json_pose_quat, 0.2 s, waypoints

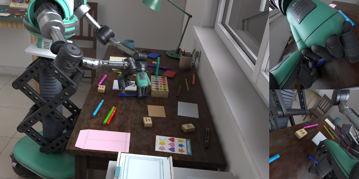R 395 -155 31, 0 0 -100, -26 97 0, 14, tips 18 26 106, 17 67 108, 6 44 74, -10 40 66, -21 39 60. L 495 -133 -4, 1 2 -100, -25 97 1, 1, tips 18 -35 106, 20 -56 108, 7 -45 62, -10 -43 56, -22 -42 51. Base. Camera 477 -1621 780, -1 90 -44, 100 5 8
{"right": {"position": [0.395, -0.155, 0.031], "rotation": [0.002, 0.130, -0.991, 0.002], "gripper": 0.014, "thumb": [0.018, 0.026, 0.106], "index": [0.017, 0.067, 0.108], "middle": [0.006, 0.044, 0.074], "ring": [-0.010, 0.040, 0.066], "little": [-0.021, 0.039, 0.060]}, "left": {"position": [0.495, -0.133, -0.004], "rotation": [0.008, -0.126, 0.992, 0.007], "gripper": 0.001, "thumb": [0.018, -0.035, 0.106], "index": [0.020, -0.056, 0.108], "middle": [0.007, -0.045, 0.062], "ring": [-0.010, -0.043, 0.056], "little": [-0.022, -0.042, 0.051]}, "base": [0.000, 0.000, 0.000]}

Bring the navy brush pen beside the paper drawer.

{"right": {"position": [0.396, -0.152, 0.021], "rotation": [0.002, 0.119, -0.993, 0.002], "thumb": [0.017, 0.026, 0.106], "middle": [0.006, 0.043, 0.074]}, "left": {"position": [0.496, -0.133, -0.005], "gripper": 0.000, "thumb": [0.020, -0.043, 0.102], "index": [0.021, -0.047, 0.103], "middle": [0.007, -0.044, 0.063], "little": [-0.021, -0.041, 0.051]}}
